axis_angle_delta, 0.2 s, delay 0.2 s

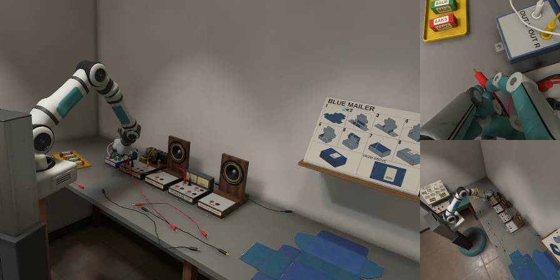R 664 70 112, 24 61 -75, 7 -78 -62, 22, tips 0 24 109, 7 -4 143, -16 -18 81, -7 6 143, -16 -5 147. Base. Camera -771 -934 787, 91 29 -30, 33 -94 9

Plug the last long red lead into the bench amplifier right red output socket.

position: 1.1 -3.2 2.2; rotation: -0.48 -0.57 0.67 17.6; gripper: 2.0; thumb: 0.0 0.5 -0.9; index: -1.0 0.6 -0.7; middle: 0.3 0.2 1.1; ring: 0.9 -0.8 -0.7; little: 0.0 0.0 0.0
